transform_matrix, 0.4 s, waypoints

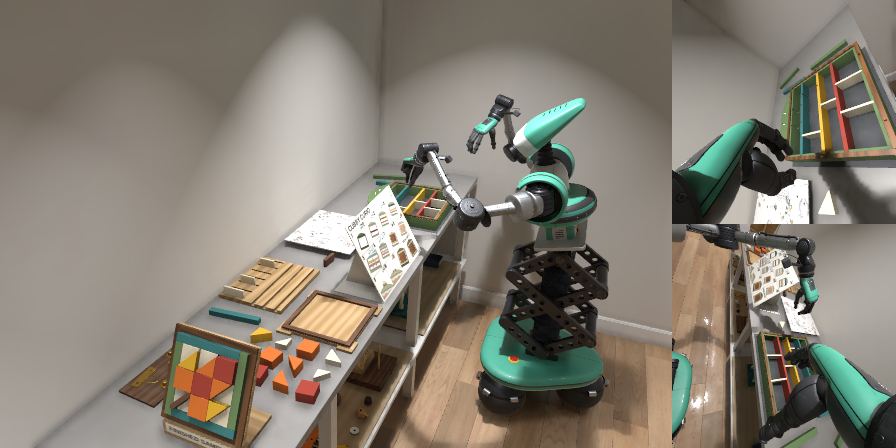R 365 -178 307, -1 0 -100, 61 79 -1, 96, tips 15 -12 123, 21 106 124, 4 106 125, -13 107 122, -28 104 102. L 605 132 222, 27 6 -96, -47 88 -8, 19, tips 15 -30 125, 24 -64 126, 6 -63 126, -9 -41 66, -22 -39 60. Base. Camera -16 2275 1089, 37 -82 -43, -91 -41 0
right matrix: -0.789 0.614 -0.010 0.365 0.614 0.789 -0.003 -0.178 0.006 -0.008 -1.000 0.307; gripper: 0.096; thumb: 0.015 -0.012 0.123; index: 0.021 0.106 0.124; middle: 0.004 0.106 0.125; ring: -0.013 0.107 0.122; little: -0.028 0.104 0.102
left matrix: -0.837 -0.472 0.275 0.605 -0.475 0.878 0.064 0.132 -0.271 -0.077 -0.959 0.222; gripper: 0.019; thumb: 0.015 -0.030 0.125; index: 0.024 -0.064 0.126; middle: 0.006 -0.063 0.126; ring: -0.009 -0.041 0.066; little: -0.022 -0.039 0.060
base: 0.000 0.000 0.000

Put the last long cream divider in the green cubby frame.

right matrix: -0.790 0.614 -0.009 0.365 0.614 0.790 -0.003 -0.178 0.005 -0.008 -1.000 0.307
left matrix: -0.607 -0.794 0.030 0.538 -0.794 0.608 0.017 0.227 -0.031 -0.014 -0.999 0.335; ring: -0.010 -0.040 0.065; little: -0.021 -0.039 0.059
base: 0.000 0.000 0.001
